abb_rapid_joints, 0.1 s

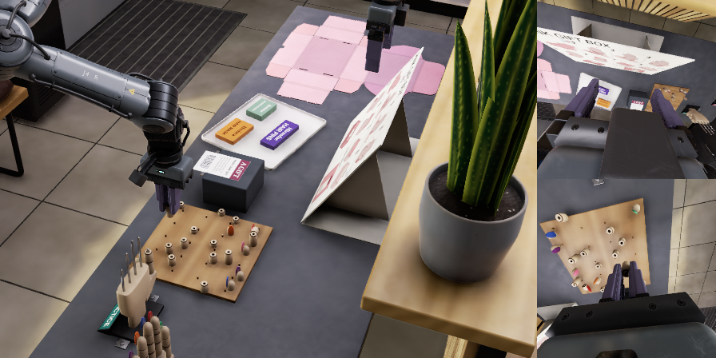R joints -11 69 -30 113 -58 -34 16, 245 -390 121, 0 0 -100, -100 0 0, 14. L joints 44 -20 -25 66 10 -114 22, 575 -54 377, 0 0 -100, 0 -100 0, 94. Torso joints 630. Base. Camera 821 -1441 1163, -25 73 -63, 94 35 3
T_ROB_R: MoveAbsJ [-10.8,69.0,-29.7,112.8,-58.0,-34.2,16.2], vmax, fine, tool0;
T_ROB_R: g_MoveTo 14.2;
T_ROB_L: MoveAbsJ [44.3,-19.9,-24.8,66.2,10.0,-114.1,22.0], vmax, fine, tool0;
T_ROB_L: g_MoveTo 94.0;
Set_torso [630.0];
Set_base [0.0,0.0,0.0];

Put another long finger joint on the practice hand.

T_ROB_R: MoveAbsJ [-13.5,77.9,-26.1,114.4,-56.8,-26.1,17.7], vmax, fine, tool0;
T_ROB_R: g_MoveTo 0.0;
Set_base [0.0,0.1,0.0];
